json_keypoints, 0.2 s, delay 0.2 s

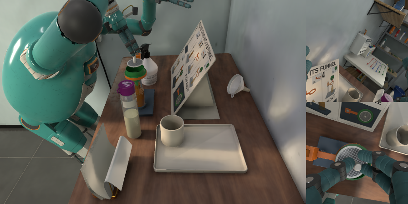R 375 -94 269, 41 -4 -91, 34 -92 19, 5, tips 0 -12 145, 12 9 145, -12 11 147. L 518 63 413, 51 -86 4, -78 -44 45, 126, tips 0 75 145, 12 -74 147, -12 -74 147. Camera 557 -866 613, -13 79 -60, 99 11 -7
{"right": {"points": [326.1, -89.2, 378.6, 371.0, -82.6, 266.8, 379.5, -105.4, 271.6], "thumb": [0.0, -11.8, 145.0], "index": [11.5, 9.3, 145.4], "middle": [-11.5, 11.1, 146.7]}, "left": {"points": [456.7, 166.7, 408.3, 460.8, 31.4, 446.0, 574.5, 95.5, 380.3], "thumb": [0.0, 75.1, 145.4], "index": [11.5, -74.1, 146.5], "middle": [-11.5, -74.1, 146.5]}}

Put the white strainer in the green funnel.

{"right": {"points": [326.8, -88.1, 372.9, 371.3, -86.9, 261.1, 378.2, -105.2, 265.4], "thumb": [0.0, -9.8, 144.3], "index": [11.5, 9.8, 145.4], "middle": [-11.5, 6.1, 144.7]}, "left": {"points": [456.9, 166.9, 408.2, 461.1, 31.6, 445.8, 574.7, 95.7, 380.1]}}
